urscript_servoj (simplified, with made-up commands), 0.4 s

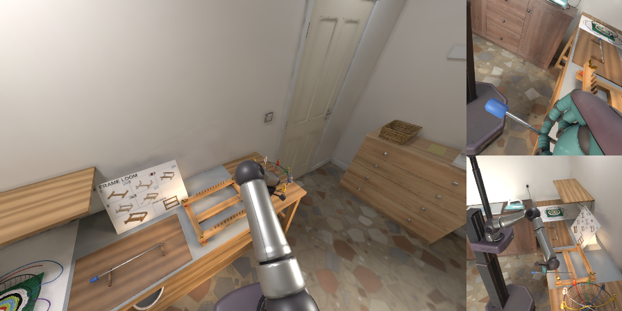R joints -2 71 -35 77 -130 -86 26, 463 -95 86, -23 -9 -97, -35 94 0, 0, tips 18 38 106, 19 52 108, 7 45 63, -10 43 56, -22 41 51. Torso joints 849. Base. Camera 29 137 889, 78 -15 -60, -19 -98 0
servoj([-0.0392, 1.2325, -0.6179, 1.3499, -2.2687, -1.5082, 0.4474])
rq_move(255)
set_thumb([0.018, 0.038, 0.106])
set_index([0.019, 0.052, 0.108])
set_middle([0.007, 0.045, 0.063])
set_ring([-0.010, 0.043, 0.056])
set_little([-0.022, 0.041, 0.051])
set_torso([0.849])
set_base([0.000, 0.000, 0.0000])

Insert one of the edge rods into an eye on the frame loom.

servoj([-0.0349, 1.3740, -0.5977, 1.0136, -2.2510, -1.6394, 0.6845])
set_thumb([0.022, 0.055, 0.097])
set_index([0.023, 0.035, 0.094])
set_little([-0.021, 0.041, 0.052])
